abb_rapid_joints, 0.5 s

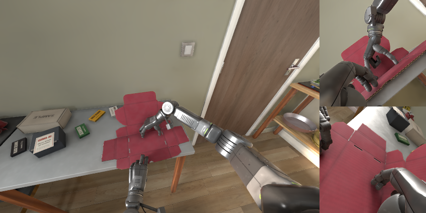R joints 56 26 -55 73 82 -68 -51, 531 -80 816, 3 0 -100, 14 99 1, 82, tips 16 -3 124, 23 96 125, 7 92 125, -10 40 66, -21 39 60. L joints 19 26 -80 109 -68 -64 90, 376 -17 797, 75 -18 -63, -60 21 -77, 34, tips 15 -23 124, 24 -73 125, 6 -72 124, -10 -40 65, -22 -39 59. Torso joints 288. Base. Head -14 37. Camera 93 -20 1390, 75 -19 -63, -24 -97 1
T_ROB_R: MoveAbsJ [56.3,25.6,-55.5,72.8,81.6,-68.1,-50.8], vmax, fine, tool0;
T_ROB_R: g_MoveTo 82.3;
T_ROB_R: Set_thumb [16.1,-3.2,124.3];
T_ROB_R: Set_index [23.3,96.1,125.1];
T_ROB_R: Set_middle [7.2,92.0,124.5];
T_ROB_R: Set_ring [-9.9,40.4,66.1];
T_ROB_R: Set_little [-21.3,39.4,59.6];
T_ROB_L: MoveAbsJ [18.8,25.8,-80.2,109.3,-68.5,-63.8,89.8], vmax, fine, tool0;
T_ROB_L: g_MoveTo 34.3;
T_ROB_L: Set_thumb [15.1,-23.2,123.9];
T_ROB_L: Set_index [23.7,-73.0,125.2];
T_ROB_L: Set_middle [6.0,-72.0,124.5];
T_ROB_L: Set_ring [-10.1,-40.4,65.5];
T_ROB_L: Set_little [-21.6,-39.2,59.3];
Set_torso [287.9];
Set_base [0.0,0.0,0.0];
Set_head [-13.7,36.9];

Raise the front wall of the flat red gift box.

T_ROB_R: MoveAbsJ [55.2,25.7,-55.8,71.9,81.3,-67.4,-51.9], vmax, fine, tool0;
T_ROB_R: g_MoveTo 78.9;
T_ROB_R: Set_thumb [14.0,1.9,124.5];
T_ROB_R: Set_index [23.8,94.2,125.1];
T_ROB_R: Set_middle [5.2,97.8,125.4];
T_ROB_R: Set_ring [-10.0,40.6,66.1];
T_ROB_R: Set_little [-20.5,38.8,59.7];
T_ROB_L: MoveAbsJ [21.5,16.7,-80.3,106.4,-62.8,-63.2,83.8], vmax, fine, tool0;
T_ROB_L: g_MoveTo 19.4;
T_ROB_L: Set_thumb [16.2,-37.1,120.8];
T_ROB_L: Set_index [22.8,-64.6,123.9];
T_ROB_L: Set_middle [6.0,-66.0,123.1];
T_ROB_L: Set_ring [-10.0,-40.8,63.9];
T_ROB_L: Set_little [-21.0,-39.3,57.9];
Set_base [0.1,0.2,0.0];
